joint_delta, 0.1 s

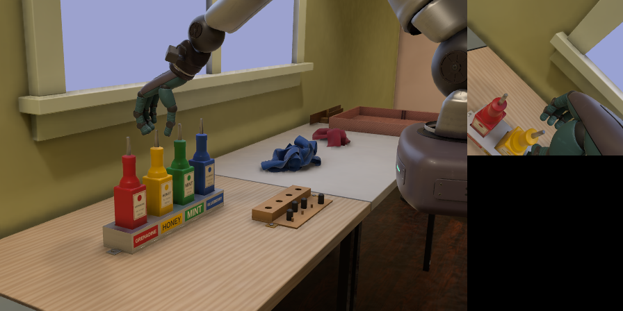R joints 33 45 17 84 -1 17 -18, 660 -184 237, 0 0 -100, 100 -9 0, 38, tips 15 20 124, 21 73 125, 4 74 125, -12 74 121, -28 76 109. Torso joints 771. Base. Camera 190 869 458, 26 -94 -24, -96 -27 1

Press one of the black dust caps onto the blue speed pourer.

R465427427558513496584501t500499500i500501500m499501500r500500500l500500500 B500500500
